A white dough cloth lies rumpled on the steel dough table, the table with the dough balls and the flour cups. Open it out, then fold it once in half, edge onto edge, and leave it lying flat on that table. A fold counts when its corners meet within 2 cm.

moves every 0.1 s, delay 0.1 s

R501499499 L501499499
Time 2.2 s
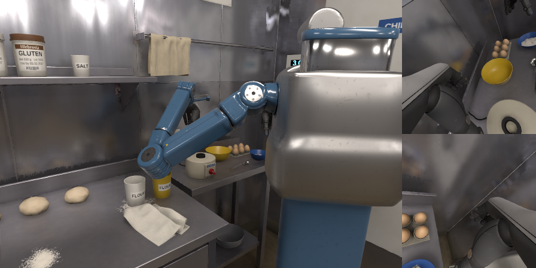C514 R614600673500600500512500599136t521485675i530648677m506649678r482650673l460647646e713557596 L494585600500600500487500401136t521515675i530352677m506351678r482350673l460353646e458591488

R501498499 L501498499
R501495499e497497501 L501495499e499495501
R501492498e497494500 L501491498e499492501
R501488498e497490500 L501488498e499489501
R501486498e497487501 L501486498e499486501
R501482499e497483501 L501482499e499482501
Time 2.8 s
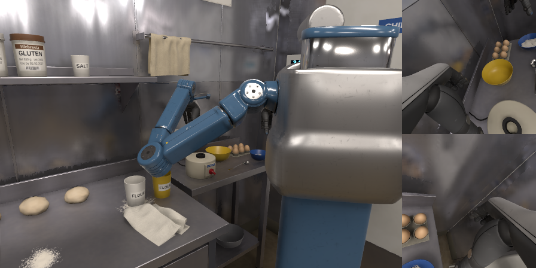C514 R614597673500600499512501599136t521485675i530648677m506649678r482650673l460647646e713555595 L494583600501600499487500401136t521515675i530352677m506351678r482350673l460353646e458588488

R501479499e497480501 L501479499e499479501
R501476499e497478501 L501476499e499477502
R501474499e497477501 L501474498e498475503
R501471498e497475502 L501471498e496474504
R501474498e497477501 L501474498e497476504
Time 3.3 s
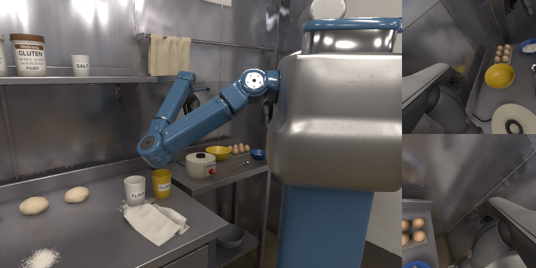C514 R614586674500600500512501599136t521485675i530648677m506649678r482650673l460647646e713544596 L494572600501600500487500401136t521515675i530352677m506351678r482350673l460353646e458578489

R501477499e497480501 L501477499e499478502
R501478499e497480500 L501478499e499477501
R501477499e497478501 L501477499e499476501
R501477498e497478501 L501477498e499477501
R501477498e497479501 L501477498e499477502
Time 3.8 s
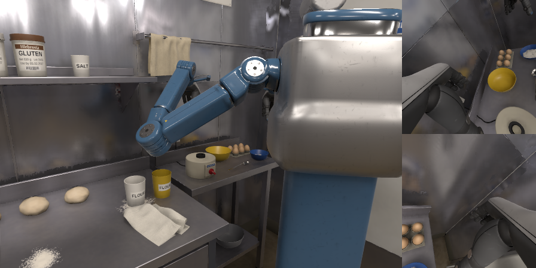C514 R614574674500600499512501599136t521485675i530648677m506649678r482650673l460647646e713532596 L494559600500600499487500401136t521515675i530352677m506351678r482350673l460353646e458566489

R501478498e497479501 L501478498e499478501
R501478499e497479501 L501477499e498477502
R501478499e497480501 L501478499e499478502
R501478499e497480501 L501478499e499478502
R501479498e497480500 L502479498e499478501
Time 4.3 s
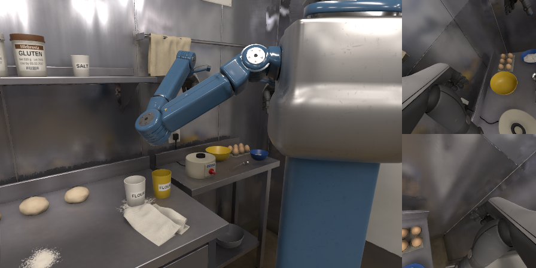C514 R614562673500600500512501599136t521485675i530648677m506649678r482650673l460647646e713520596 L493548600500600499487500401136t521515675i530352677m506351678r482350673l460353646e458554489

R501477498e497479501 L502477498e498477502
R502479499e497480501 L501479498e499478501
R502479499e497480500 L501479499e499479501
R501478498e497479501 L501478499e499478502
R501476498e497479501 L501477499e499477502
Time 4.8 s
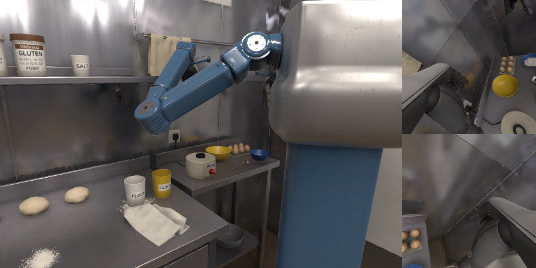C514 R614552673500600499512501599136t521485675i530648677m506649678r482650673l460647646e713510596 L494537600501600499487500401136t521515675i530352677m506351678r482350673l460353646e458544489

R501476499e497478501 L501476498e498476502
R501477499e497479501 L501476498e498477502
R501478498e497480501 L501477498e499478502
R501479498e497480500 L502479498e499478501
R501478499e497479501 L502478498e499477502
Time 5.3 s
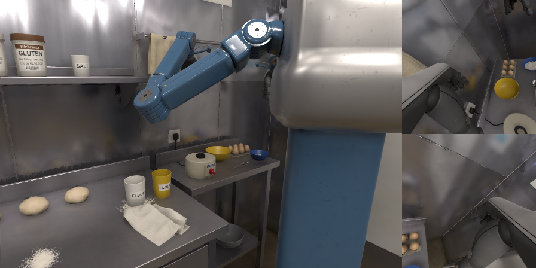C514 R614541674500600499512501599136t521485675i530648677m506649678r482650673l460647646e713498596 L493527600500600500487500401136t521515675i530352677m506351678r482350673l460353646e458532489

R501478499e497479501 L501478499e499477502
R501477498e497479501 L501477499e499477502
R501477498e497479501 L501477498e499476502
R502477498e497478501 L501476498e498476502
R502477498e497479501 L501477498e498477502
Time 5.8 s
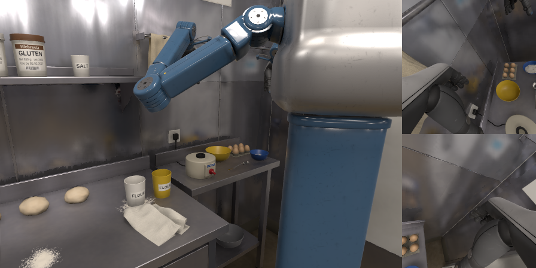C514 R614529674500600500512501599136t521485675i530648677m506649678r482650673l460647646e713487596 L494514600500600499487499401136t521515675i530352677m506351678r482350673l460353646e458521489

R501479498e497481501 L502479498e499479501
R501479499e496480501 L502479498e499478502
R501479499e496479501 L501479499e499478502
R501478499e497479501 L501478499e499477502
R501477498e497479501 L501477498e499477502
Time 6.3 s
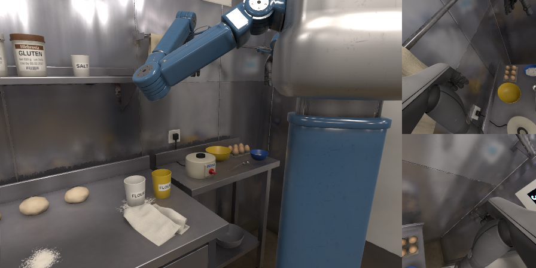C514 R614519674500600500512501599136t521485675i530648677m506649678r482650673l460647646e713476596 L494504600500600499487500401136t521515675i530352677m506351678r482350673l460353646e458510489

R501476498e497478501 L501476498e498476502
R502476498e497479501 L501476498e498476502
R502478498e497479501 L502477498e499477502
R501480498e497480500 L502480498e500478501
R501483498e496482500 L502483498e501479499
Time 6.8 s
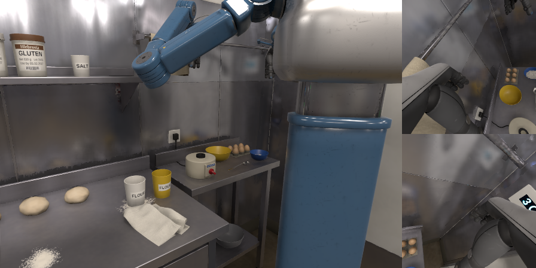C514 R614506674500600500512501599136t521485675i530648677m506649678r482650673l460647646e713464596 L493492600501600499487500401136t521515675i530352677m506351678r482350673l460353646e458498489

R501486499e496485500 L501486498e500482499
R501489499e497489501 L501489498e499487501
R501492498 L501492498e498493503
Le498496503
L501497499
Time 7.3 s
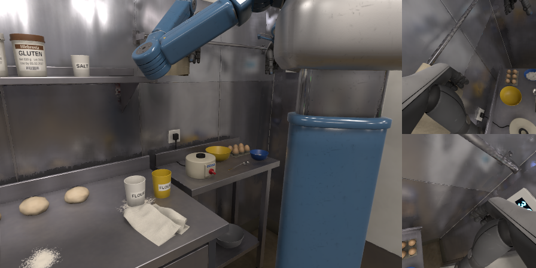C514 R614500673500600499512501599136t521485675i530648677m506649678r482650673l460647646e713457596 L494486600500600499487499401136t521515675i530352677m506351678r482350673l460353646e458491488

hold
hold
R502498498
hold
L502501497
L503511495500499500500
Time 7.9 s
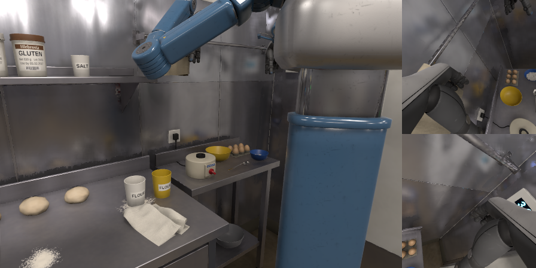C514 R614500673500600499512501599136t521485675i530648677m506649678r482650673l460647646e713457595 L494486600500600499487500401136t521515675i530352677m506351678r482350673l460353646e458491488

L503524492500498500500t500499500r500502500l500501501
L504536488501497500500t500495501i500502501m500501500r500506500l500504502
L505544485501496500500t500499500m500502500r500501500l500501500
L506549484500496501500r500499500l500499500
L507551484500496501500t500501500m500502500r500499500l501500500
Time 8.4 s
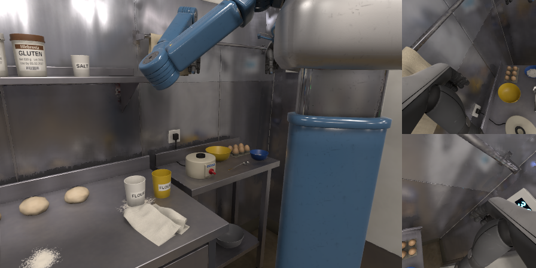C514 R614500674500600499512501599136t521485675i530648677m506649678r482650673l460647646e713457596 L495503596501600500492500400136t521513676i530355678m506352678r482353673l460356647e467500477

L506552484501496500500r500501500l500500501
L506553484501496500500t500498501i500499500m500502500r500502500l500501501
L505553484500496500500
L505552484500496501500t500498501m500502500r500502500
L505552482501495500500t500497501m500501500
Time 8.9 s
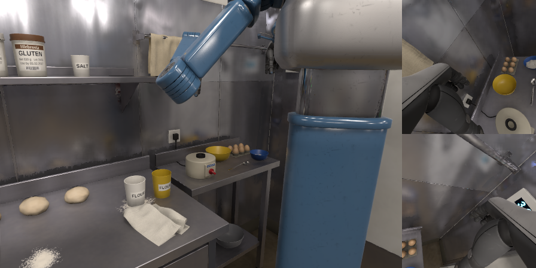C514 R614500673500600499512501599136t521485675i530648677m506649678r482650673l460647646e713457596 L497529589500600499498499400136t522512676i530355678m506355678r482354673l460356647e485510457

L504551479501495500500t500493502i500502501m500502501r500502500l500501501
L502549475501495500500t499500500i500502500m500501500
L501547471501495501500t500496501i500503501m500502500r500502500l500502501
L499545466501494501500t500503499i500496499m500501500
L498541462500493501500t500500499i500497498m500502500r500502500l499500500e535490466
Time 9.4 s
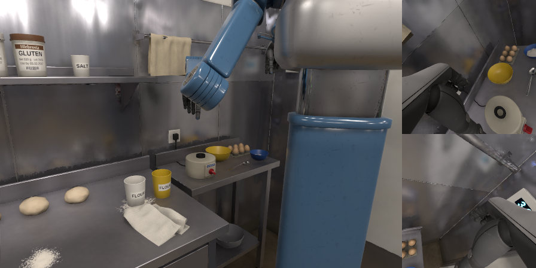C514 R614500673500600499512501599136t521485675i530648677m506649678r482650673l460647646e713457596 L498559576500600500508500400127t521507678i530360680m506357678r482357673l461359649e507512438

L496536458500493500500m500502500l500499500e519476464
L494532455500493500500t500498500i500500499m500503500r500502500l500499500e517473464
L492528452500493500500t500499500e525475466
L491523450501493500500t500498500m500502500r500502500l500501501e530477469
L490518448500493500500i500491498m500501500e529475471
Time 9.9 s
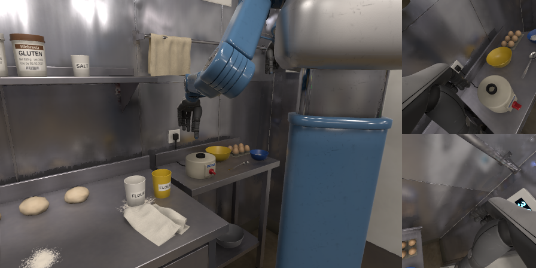C514 R614500673500600499512501599136t521485675i530648677m506649678r482650673l460647646e713457596 L495576556500600500520500402123t522507677i529364680m506360678r482359672l461360650e521501418

L490516447500493500500t500491502i500495499m500502500r500502500l500501500
L489514447500493501500t500499500i501492498m500501500r500502500l500499500
L488514446499493501500t500500499i500499499m500502500r500502500
L488513446499493500500i500503499m500502500l500498499
L488513446500493500500t500499500i500507499m500503500r500502500l501500500e527481485
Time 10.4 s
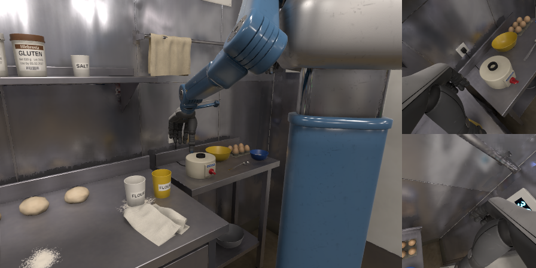C514 R614500673500600499512501599136t521485675i530648677m506649678r482650673l460647646e713457596 L488585525500600501534501406120t522503677i530360680m506363678r482362672l460360650e535485402

L488513446500494500500t500492501i500498499l500503501e543494491
L490513446499493500500t500482501i500501501m500506500r500502500l500505502e548501497
L490513446499493500500t499500500i500501500m500501500l500497499e543502499
L489514446499493500500t500506499i500502499m500501500r500502500l500498499e537503501
L487516447500493501500m500499500l500502501e529503502
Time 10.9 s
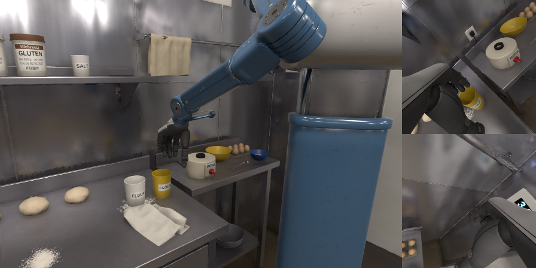C514 R614500673500600499512501599136t521485675i530648677m506649678r482650673l460647646e713457596 L481593497500600501545501411108t521495678i529364679m506367678r483365672l461360650e553478397

L486518448500493501500t500502499i500502499m500501500r500502500e520501502
L485522450499493500500i500504500l500504502e510503502
L483525453499493500500t500497500i500501500l500502501e500504502
L482529456499493500500t500500501i500502500e491504501
L481532459500493500500t500501500e482504501
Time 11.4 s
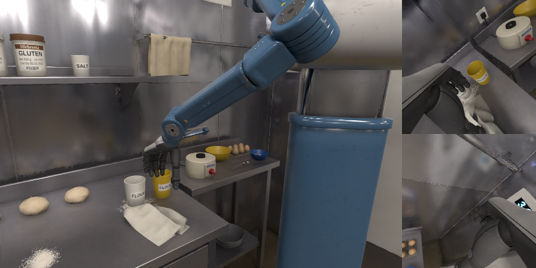C514 R614500673500600499512501599136t521485675i530648677m506649678r482650673l460647646e713457596 L472605472500600501556501417110t521498676i529366678m506368678r483367672l461365652e560478397

L481534461500493500500t500501500e477505502
L481535463499494501500e477508505
L482532466499494501500e480512507
L484527471499495501500e484512507
L489520478499496501500e486508505
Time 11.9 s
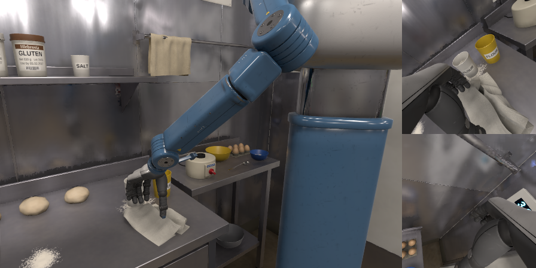C514 R614500673500600499512501599136t521485675i530648677m506649678r482650673l460647646e713457596 L462623453501600502566501425110t521499677i529368678m506368678r483367672l461365652e551484400

L493513485e488504503
L497506492499499501500e492501501
Le496499499
hold
hold
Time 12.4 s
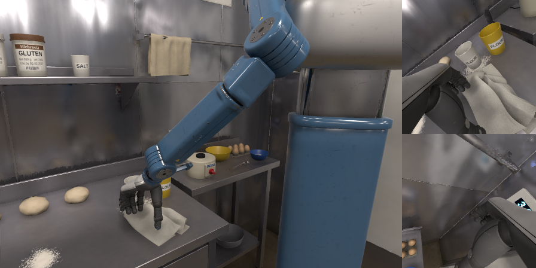C514 R614500673500600499512501599136t521485675i530648677m506649678r482650673l460647646e713457596 L458628448500600501568501427110t521499677i529368678m506368678r483367672l461365652e547487402

hold
hold
hold
L501499498
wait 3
L504506499
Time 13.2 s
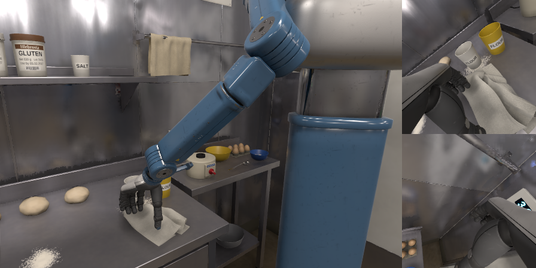C514 R614500673500600499512501599136t521485675i530648677m506649678r482650673l460647646e713457596 L459628448499600501568501426110t521499677i529368678m506368678r483367672l461365652e547486401

L507514499e496506504
L508519499e494507505
L505518498e494508506
L504515499e496509506
L502512499e495507505
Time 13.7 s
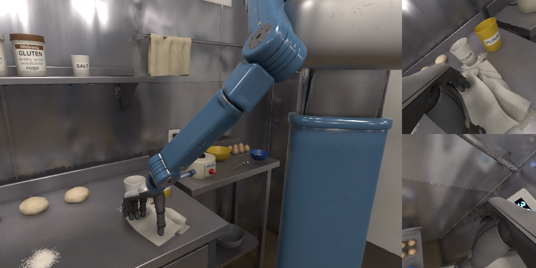C514 R614500673500600499512501599136t521485675i530648677m506649678r482650673l460647646e713457596 L461635447500600501568501426110t521499677i529368678m506368678r483367672l461365652e546490404

L501511499
L501510500
L501505498
hold
L502504498i501500500
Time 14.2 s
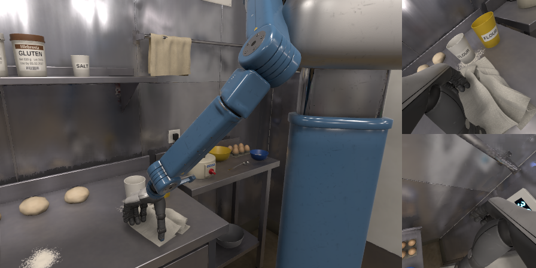C514 R614500674500600499512501599136t521485675i530648677m506649678r482650673l460647646e713457596 L461639448500600500568500426111t521500676i529368678m506368678r483367672l461365652e544493406

Lm499500500
Lt500499500
hold
hold
L510504504e502500499
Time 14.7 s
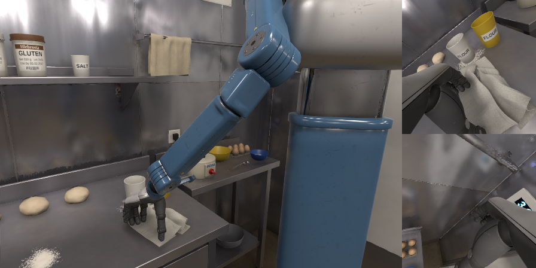C514 R614500673500600499512501599136t521485675i530648677m506649678r482650673l460647646e713457596 L461639447500600500568500426111t522500676i530368678m506367678r483367672l461365652e544493406

L519504510501501501500e503496497
L525504514501502500500i501500500e507496497
L527504515501503500500t503498501e509498498
L527504516e509499498
L527504516501502500500t504497501m500501501e508499499
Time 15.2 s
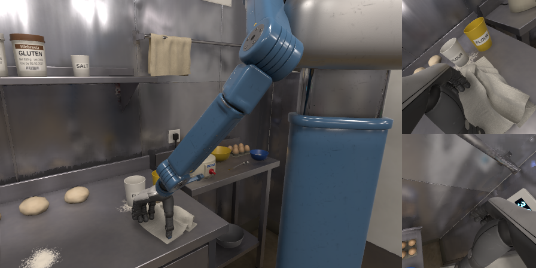C514 R614500673500600499512501599136t521485675i530648677m506649678r482650673l460647646e713457596 L469639452499600500566500425112t519501676i530368678m505367677r483367672l461365652e545489403

L527504516501502500500e510501500
L527504515502502500500t504497501e513503501
L527504515502502500500t505497501e514504501
L527504515501503499500e515505502
L526504516e516506503
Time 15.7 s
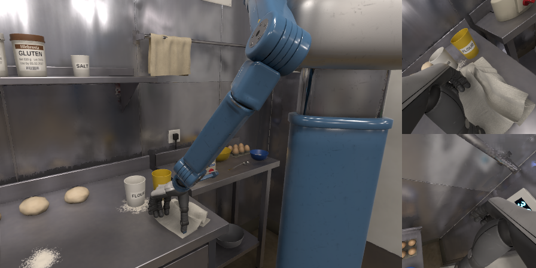C514 R614500674500600499512501599136t521485675i530648677m506649678r482650673l460647646e713457596 L482639460499600499563500423111t520500677i530368678m505367678r483367672l461365652e548486401

L526505515502502500500t504498500e517506503
L527505516502502500500i500499501m501501501e515505503
L526504515501502500500e515506503
L527504516501502500500m501501500e516506504
L526505515501502500500e515506504
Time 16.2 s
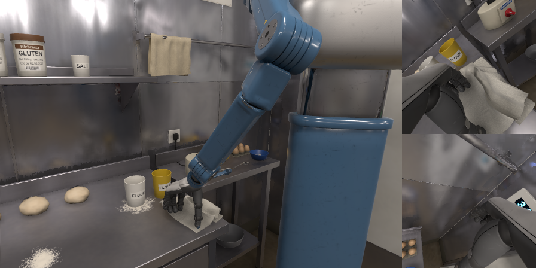C514 R614500673500600499512501599136t521485675i530648677m506649678r482650673l460647646e713457596 L493639467499600499560500420111t522499677i530367679m505368678r483367672l461365652e553486401

L527505515502502499500i500501499e514506504
L526504515502502499500e514507504
L525504515501502500500
L524504514501502500500t502498501
L520504511
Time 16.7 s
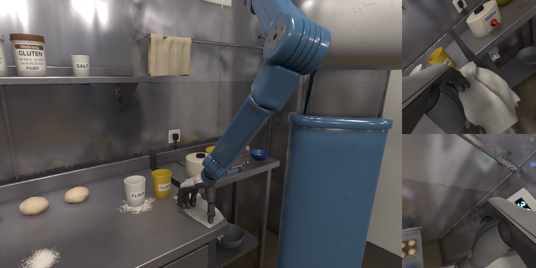C514 R614500673500600499512501599136t521485675i530648677m506649678r482650673l460647646e713457596 L507639476499600499557500418110t522499677i530368678m506368678r483367672l461365652e558486401

L515504508
Lm500499501
Lt503498500
L502505500
hold
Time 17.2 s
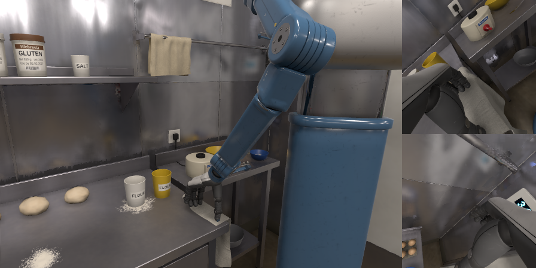C514 R614500673500600499512501599136t521485675i530648677m506649678r482650673l460647646e713457596 L513639479499600499556500417111t521500677i530368678m506368678r483367672l461365652e561487401

L501504500501500500500t503497500
hold
hold
Lt502497501i500501501
hold
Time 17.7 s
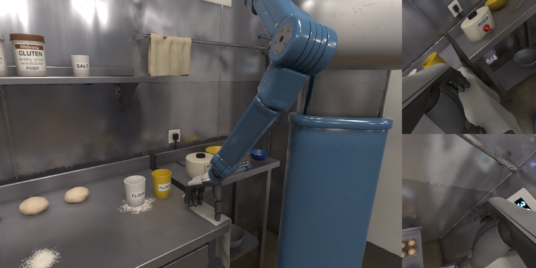C514 R614500673500600499512501599136t521485675i530648677m506649678r482650673l460647646e713457596 L513639479499600500556500417111t522500676i530368678m506368678r483367672l461365652e561487401

Lt501496501
hold
Lm501498500
Li500500499
hold
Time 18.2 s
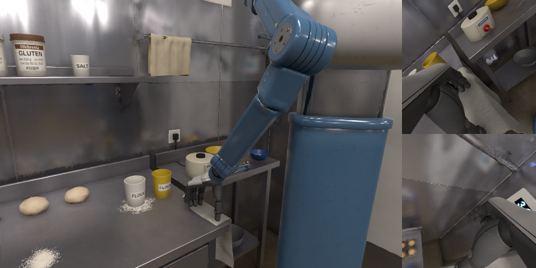C514 R614500673500600499512501599136t521485675i530648677m506649678r482650673l460647646e713457596 L513639479499600500556500417111t522500677i530368679m506368678r483367672l461365652e561487401

hold
hold
L501504500
Lm500500501
hold
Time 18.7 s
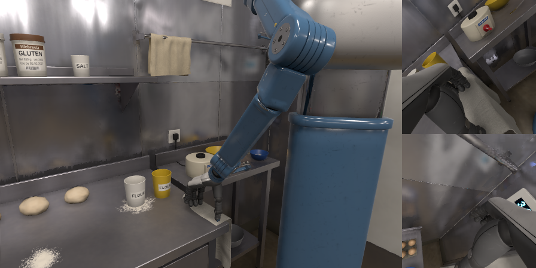C514 R614500673500600499512501599136t521485675i530648677m506649678r482650673l460647646e713457596 L513639479500600500556500417111t521500677i530368678m506367678r483367672l461365652e561487401

hold
Lt501496501m500500501
Li500500501
hold
hold
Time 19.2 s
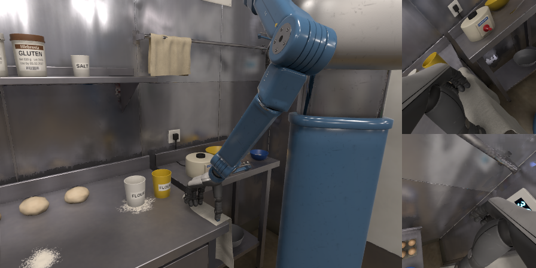C514 R614500673500600499512501599136t521485675i530648677m506649678r482650673l460647646e713457596 L513639479499600500556500417111t521500677i530368678m506367678r483367672l461365652e561487401

Lt501497500r500502500l500502501
Lt500494501i500503500m500502500r500505500l500504502
Lt500489501i500505500m500503500
Lt501487501i500506500
Lt501489501i500504500m500503500r500502500l500501501
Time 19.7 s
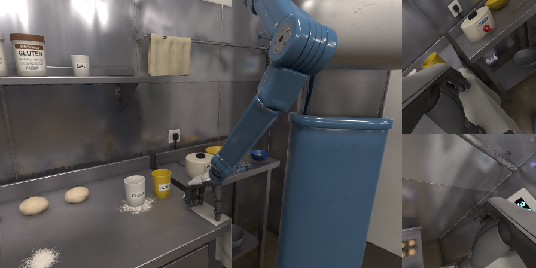C514 R614500673500600499512501599136t521485675i530648677m506649678r482650673l460647646e713457596 L513639479500600500556500417109t520499677i530370678m506368678r483371672l460369653e561487401

Lt501494500r500503500l500502501
Lt501497500i500501500m500502500l501503501
Lt501498500r500502500
Lt501498500m500502500r500502500l500502501
Lt501499500
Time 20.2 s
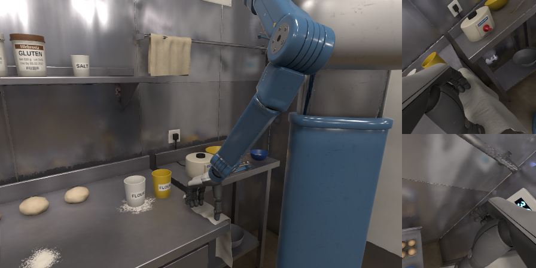C514 R614500673500600499512501599136t521485675i530648677m506649678r482650673l460647646e713457596 L513639479500600500556500417103t521495677i530372678m506370678r483374672l461372655e560486401

hold
L499505498r500501500
L492505493t501499500
L484504486l500499499
L475504480501499501500
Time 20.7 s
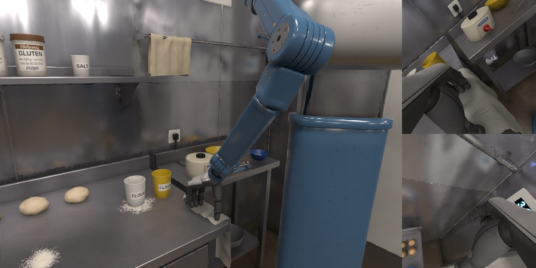C514 R614500674500600499512501599136t521485675i530648677m506649678r482650673l460647646e713457596 L513639479500600500556500417103t523496677i530373678m506372677r483376672l461375656e559486401

L470504477r499501500l500499499
L469504475501499501500
L469504475501498501500e490503502
L469504476e488504502
L468504476e487503502
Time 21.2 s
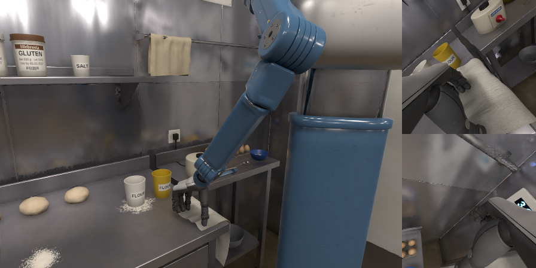C514 R614500673500600499512501599136t521485675i530648677m506649678r482650673l460647646e713457596 L498639469501600500557500418103t523497676i530373678m506372677r482377672l462380657e553485400

L469504475500499501500e487503502
L469504475501498501500e488504503
L469504475501498501500e488504503
L470503475500498501500
L470503476500498502500
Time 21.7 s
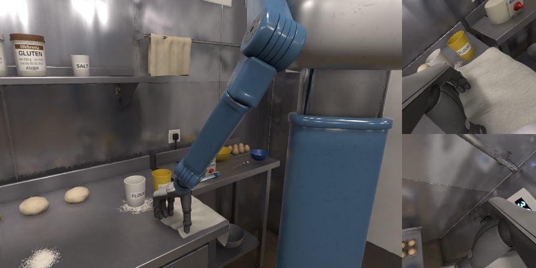C514 R614500674500600499512501599136t521485675i530648677m506649678r482650673l460647646e713457596 L484639458501600500559500420103t524497676i530373678m506372677r482377672l462380657e543484400

L470503475500497502500e499512507
L471503475501497501500e502514509
L471503475501497501500e503517510
L471503475500496501500e503518510
L472502476500496501500e502517510
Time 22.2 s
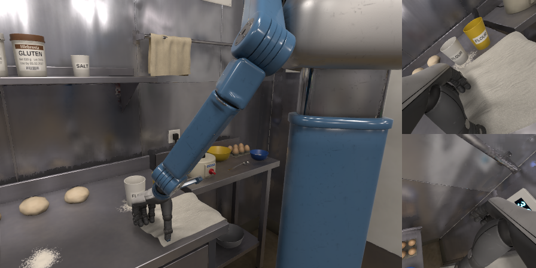C514 R614500674500600499512501599136t521485675i530648677m506649678r482650673l460647646e713457596 L466639446501600500563500422103t523497676i530373678m506372677r482377672l462380657e539487403

L479494481500497502500
L488483489
L496472494t499501500i500498500m500499500r500493500l499491498
L500466497t500504500i500495500m500496500r500490500l500491497
L502469499t500504500l499491497e508479488
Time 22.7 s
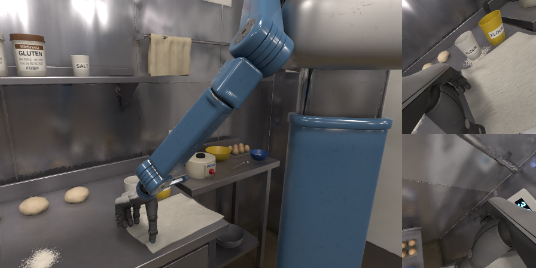C514 R613500673500600499512501599136t521485675i530648677m506649678r482650673l460647646e713457596 L456633438500600500566500425102t522495677i530372678m506372678r482375672l462378656e539485402

L502477499l498491497e513491494
L501487499m500499500l498491497e511499498
Le504502500
hold
hold
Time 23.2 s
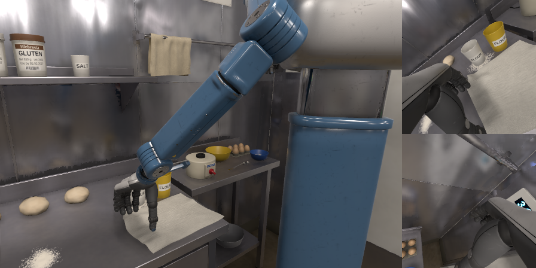C514 R614500674500600499512501599136t521485675i530648677m506649678r482650673l460647646e713457596 L456623438499600500566501425110t522499677i530368678m506368678r482367672l461366652e543479398

hold
hold
Lt500501500i500497499m500499500
Lt500513499i500484494m500491498r500496499l500499500
Lt498529493i500472488m500476491r500482494l499491496
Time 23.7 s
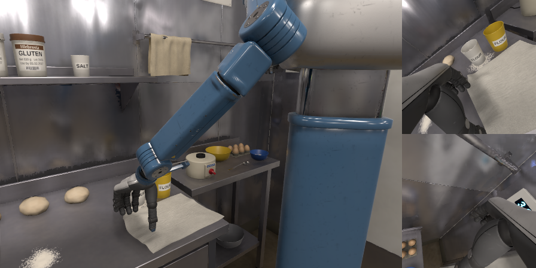C514 R614500673500600500512501599136t521485675i530648677m506649678r482650673l460647646e713457596 L456623438499600500566501425111t521500677i530367678m506368678r482367672l461366652e543480398

Lt499541482i500457475m500465483r500466485l498476486
Lt502536478i500470480m500460475r501458476l497466476
Lt500522482m500474482l496466469
Lt500509489i500491492m500486489
Lt499503495m500495496r500493494
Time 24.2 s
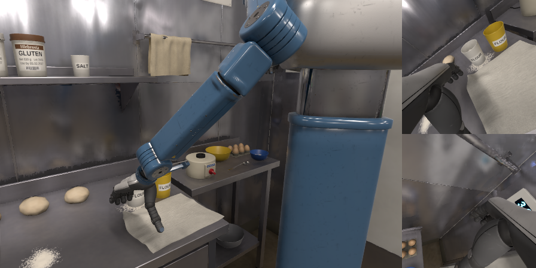C514 R614500674500600499512501599136t521485675i530648677m506649678r482650673l460647646e713457596 L456623438499600500566501425136t522549654i530322653m506320652r482321649l458330628e544480398

Ll499496494
L505500502i500500501m500500501r500498499l500498497
L511503510500499500500t500499500i500501501m500501501
L517506519t500497502i500503503m500503503r500503503l500500499
L523508527500499500500i500502501m500501500
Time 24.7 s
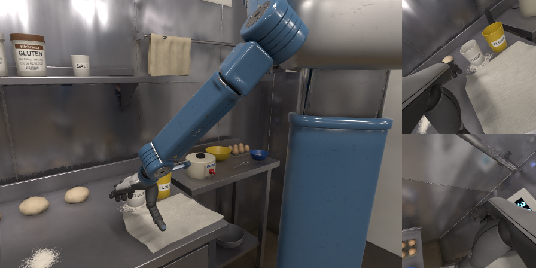C514 R614500673500600499512501599136t521485675i530648677m506649678r482650673l460647646e713457596 L458624440499600500567501426136t521552649i530316648m506315649r482315644l457323619e544480398

L528508532500499500500t500499501i500501501m500501501r500501501l500501501e508501500
L531509535500498500500t500497502i500503504m500503504r500503503e507503501
L527508531t500496503i500502501m500502501r500504505l500500501
L517505520t500499501i500501501m500501501r500501501
L509503510501500500500t500497502i500503503m500503503r500502502
